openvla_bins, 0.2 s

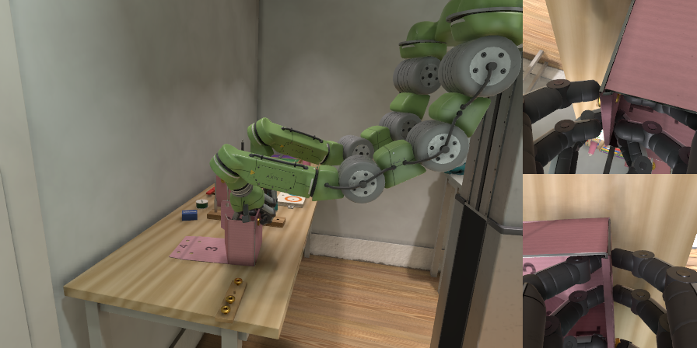R -1 124 1047, -2 97 25, 99 6 -14, 0, tips 19 -10 143, 18 7 143, -18 7 143, -18 -9 143. L -9 135 982, 27 64 72, -96 20 19, 16, tips 18 17 129, 18 -15 131, -18 -14 130, -18 13 131. Base. Camera 487, 2 -97 -25

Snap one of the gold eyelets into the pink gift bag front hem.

128 128 128 128 128 128 0 128 128 128 128 128 128 128 128 128 128 128 128 128 128 128 128 128 128 68 129 131 129 128 126 128 128 125 128 128 131 128 128 128 128
